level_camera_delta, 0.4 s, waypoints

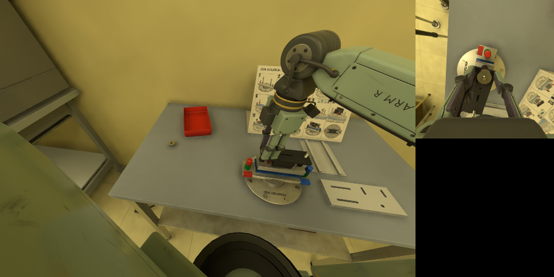R 176 320 281, -1 100 0, -9 0 100, 38. Base. Head 33 45. Camera 1330, 0 71 71, 100 0 0

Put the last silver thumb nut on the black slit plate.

R500491500 B500500500 E499500
